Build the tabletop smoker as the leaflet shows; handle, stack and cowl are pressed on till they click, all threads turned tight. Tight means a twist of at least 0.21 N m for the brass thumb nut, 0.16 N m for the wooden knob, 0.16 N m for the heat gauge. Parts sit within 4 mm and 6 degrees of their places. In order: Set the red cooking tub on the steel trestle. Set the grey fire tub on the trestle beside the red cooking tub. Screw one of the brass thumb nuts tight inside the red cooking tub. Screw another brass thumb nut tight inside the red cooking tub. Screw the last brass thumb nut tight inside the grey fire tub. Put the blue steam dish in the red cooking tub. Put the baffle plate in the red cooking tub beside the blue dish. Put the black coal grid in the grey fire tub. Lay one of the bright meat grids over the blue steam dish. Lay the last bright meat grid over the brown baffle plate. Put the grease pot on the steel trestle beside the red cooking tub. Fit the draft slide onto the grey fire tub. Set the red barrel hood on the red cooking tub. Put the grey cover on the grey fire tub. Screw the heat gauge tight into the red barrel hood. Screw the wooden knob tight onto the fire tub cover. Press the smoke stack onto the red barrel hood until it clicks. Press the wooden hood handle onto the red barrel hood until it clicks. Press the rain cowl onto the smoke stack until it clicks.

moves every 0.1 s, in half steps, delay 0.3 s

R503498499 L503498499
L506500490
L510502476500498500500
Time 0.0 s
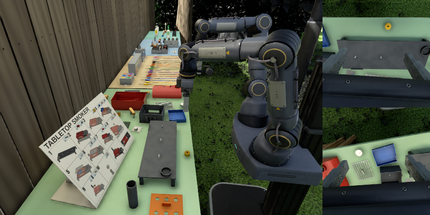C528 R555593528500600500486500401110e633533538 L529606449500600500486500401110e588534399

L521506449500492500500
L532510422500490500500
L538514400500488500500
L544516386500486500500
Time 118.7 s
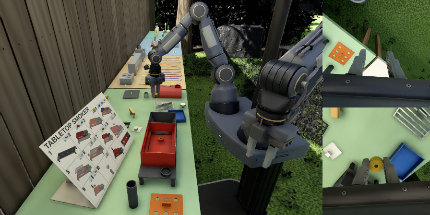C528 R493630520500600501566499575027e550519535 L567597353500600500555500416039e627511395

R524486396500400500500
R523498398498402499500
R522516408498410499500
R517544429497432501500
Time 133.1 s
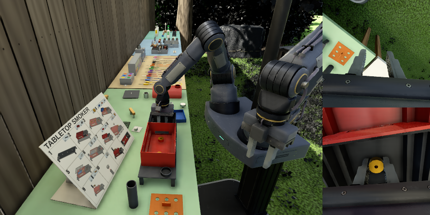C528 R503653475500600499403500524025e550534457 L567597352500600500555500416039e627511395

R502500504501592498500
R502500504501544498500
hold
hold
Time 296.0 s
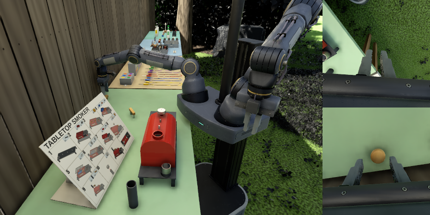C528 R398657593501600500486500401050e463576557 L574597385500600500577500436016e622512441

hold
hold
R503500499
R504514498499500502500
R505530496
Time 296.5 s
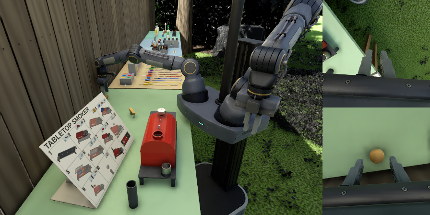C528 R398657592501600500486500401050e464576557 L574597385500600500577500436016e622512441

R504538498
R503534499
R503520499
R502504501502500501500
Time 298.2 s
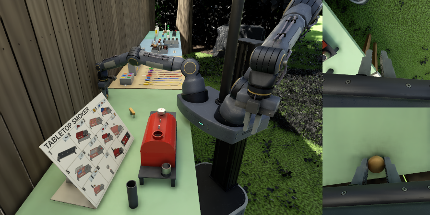C528 R398664592500600500486500401030e463579557 L574597385500600500577500436016e622512441

R503466499
R503484499
hold
hold
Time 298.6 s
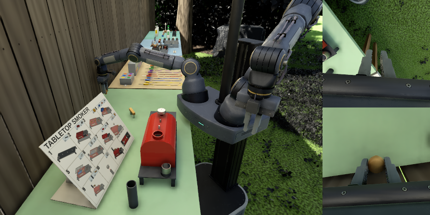C528 R398653592500600500486500401030e464572555 L574597385500600500577500436016e623512441

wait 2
R513494487500486500500
R527488470500468500500
R549480448502444501500
R570476428500422500500
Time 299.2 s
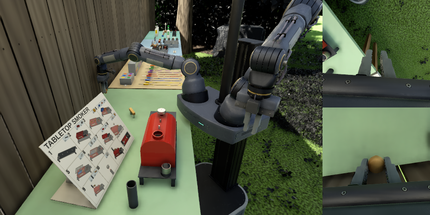C528 R398653591500600500487500401030e464572555 L574597385500600500577500436016e623512441

R581472413500408500500
R587470407501400498500e558398457
R592470403501396498500e564406466
R592472403499396497500e568416482
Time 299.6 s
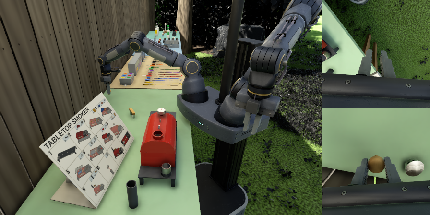C528 R410649579499600500534500406030e469555546 L574597385500600500577500436016e623512441

R593470402499392497500e574422493
R592470403501394498500e573432499
R590472407501396498500e570442504
R590472407501396498500e567452509
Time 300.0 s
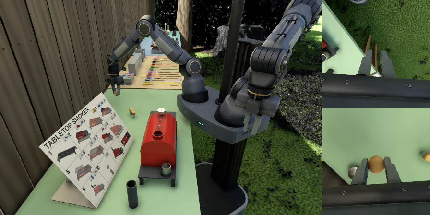C528 R429643557500600500591500458030e483534540 L574597385500600500577500436016e623512441

R591472405498396499500e565458513
R589470404498396499500
R588470406501396498500
R591472405501396498500
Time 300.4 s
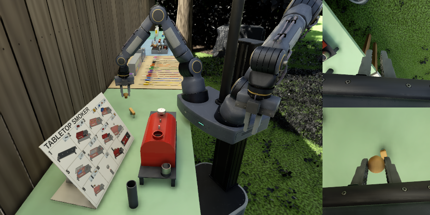C528 R450636533500600500590500544030e502518541 L574597385500600500577500436016e622512441

R591472405499396497500
R587470407498398499500
R589470404498396499500
R589472404499396497500
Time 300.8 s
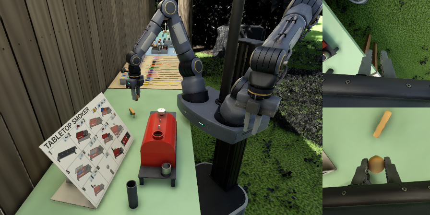C528 R469630512500600501532499595030e512514544 L574597385500600500577500436016e622512441

R589472404499394497500
R588472406499396497500e507496469
R579478417498408499500
R570488425498420499500
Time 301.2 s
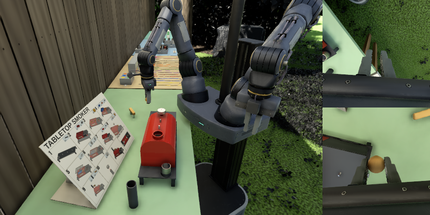C528 R488623491500600501453499588030e516512542 L574597385500600500577500436016e622512441

R545506452499448497500
R520520477499476497500
R506518494498492499500
hold
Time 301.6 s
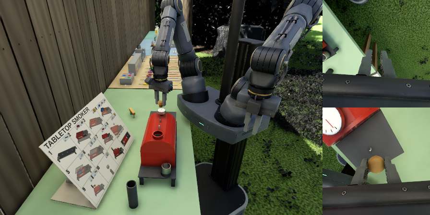C528 R502621476500600501414499550030e516512536 L574597385500600500577500436016e622512441

hold
hold
hold
hold
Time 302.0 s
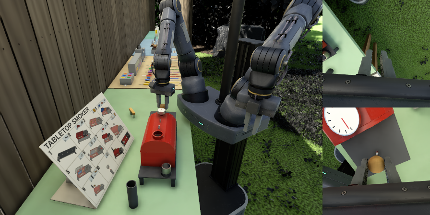C528 R503623475501600500410500545030e514513532 L574597385500600500577500436016e622512441

R500500504
hold
R500500504
R501500503
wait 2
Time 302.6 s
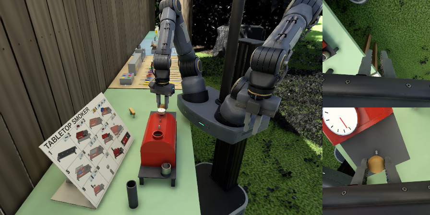C528 R503624475501600500411500545030e514513532 L574597385500600500577500436016e622512441

R502510501
R500522500502500501500
R499530502
R499530502
R501526503
R501518503
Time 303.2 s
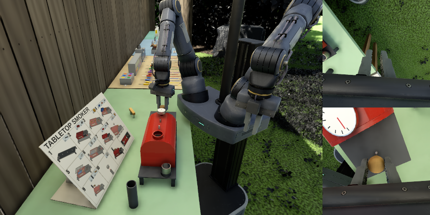C528 R503626475500600501411500545030e513514530 L574597385500600500577500436016e622512441

R502512501
R502510501
R501506503
hold
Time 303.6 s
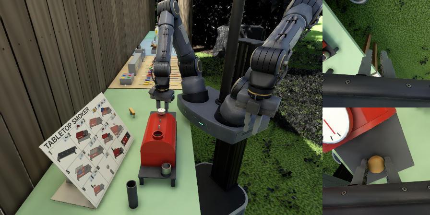C528 R503632475500600501411500545030e511515526 L574597385500600500577500436016e622512441

R501504503
hold
R501504503500506500500
R501504503500546500500
R501502503500592500500e525492485
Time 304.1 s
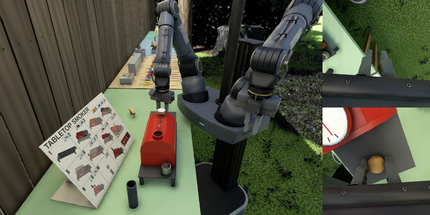C528 R503633475500600501411500545030e511515525 L574597385500600500577500436016e622512441

R501502503500614500500
R502502504500620500500
R503502502500622500500
R503502502500622500500e538494478
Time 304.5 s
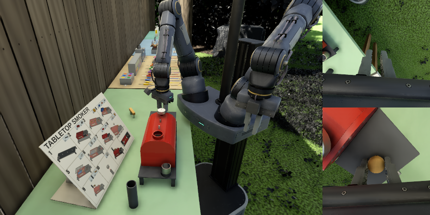C528 R503633475501600501448500585030e515514523 L574597385500600500577500436016e622512441

R503502502500624500500
R503502502500622500500
R503502502500622500500e540496472
R504502500500622500500
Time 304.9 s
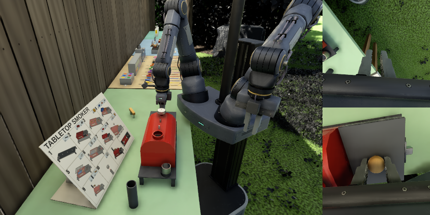C528 R503633475501600500523500597030e520513520 L574597385500600500577500436016e622512441

R503502499500620500500
R503502499500622500500
R503502499499622502500e550506467
R502502501497622501500
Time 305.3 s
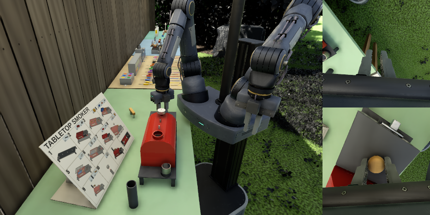C528 R503633475501600499591500542030e528512515 L574597385500600500577500436016e622512441

R502502501499620502500e555512463
R502502501500622500500
R502502501500624500500e557520455
R502502501500620500500
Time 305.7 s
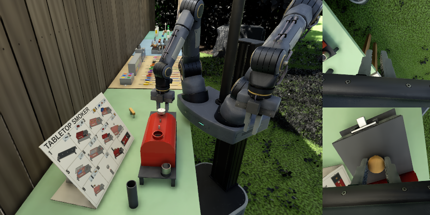C528 R503633474499600499590500456030e537513509 L574597385500600500577500436016e622512441

R499502502500620500500
R499502502500622500500e556534452
R499502502500620500500
R499502502499622502500 L501498503
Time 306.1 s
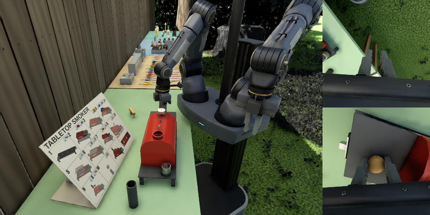C528 R503633474499600500509500400030e552518499 L574597385500600500577500436016e622512441

R501502503499620502500e548544454
R501502503500622500500
R500502504500622500500
R500502504499618502500e538552462
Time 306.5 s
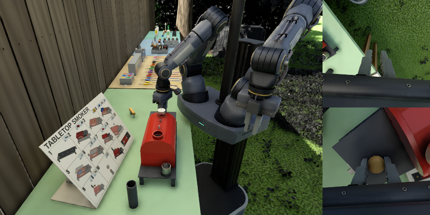C528 R503633474499600501436500423030e560523492 L574597385500600500577500436016e623512441

R500502504499620502500
R501502503500622500500
R501502503500620500500e528554465
R501502503499616502500
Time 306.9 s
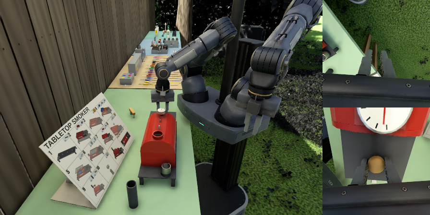C528 R503633475500600501400500502030e569533483 L574597385500600500577500436016e622512441

R501502503500574500500
R501502503500528500500
hold
hold
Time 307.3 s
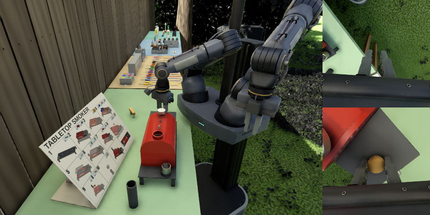C528 R503633475500600501435500576030e574544476 L574597385500600500577500436016e623512441

R501502503500498500513
hold
hold
hold
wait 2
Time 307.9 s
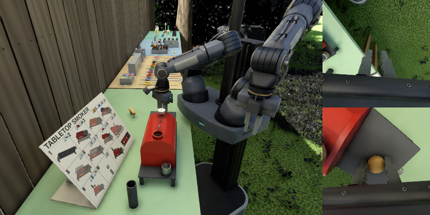C528 R503633475501600501440500580030e575545475 L574597385500600500577500436016e623512441

R501500503500494500500
R501498503499456502500
R502498501497410501500e489464523
R502498501497386501500
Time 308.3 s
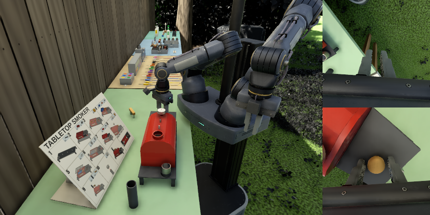C528 R503634475501600501438500579043e575545475 L574597385500600500577500436016e623512441

R499498502500380500500
R501498503500382500500e471454529
R501498503500380500500
R501500503500380500500
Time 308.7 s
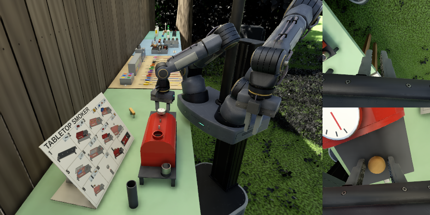C528 R503633475500600500403500525043e572539479 L574597385500600500577500436016e623512441

R499500502500378500500
R499498502500382500500e459460538
R501498503500382500500
R501500503500382500500
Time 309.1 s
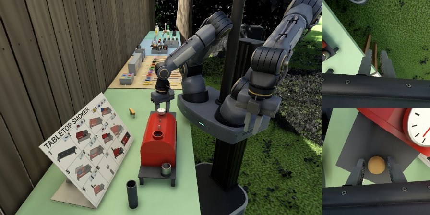C528 R503633475500600500421500439043e565528487 L574597385500600500577500436016e622512441

R501500503500380500500e452470539
R501498503500382500500
R501498503500380500500
R500500504500382500500e452482534
